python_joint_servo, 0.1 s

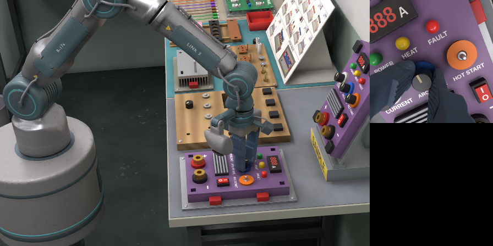R joints 36 36 94 -2 50 -152, 498 -350 855, -3 -2 -100, -88 -47 3, 23. Torso joints 87. Base. Camera 1 -1546 1827, 24 81 -54, 94 -33 -7
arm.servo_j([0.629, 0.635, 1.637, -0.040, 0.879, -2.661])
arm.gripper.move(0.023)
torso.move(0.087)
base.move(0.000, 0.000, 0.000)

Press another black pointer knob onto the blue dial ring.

arm.servo_j([0.629, 0.638, 1.634, -0.040, 0.881, -2.660])
arm.gripper.move(0.038)
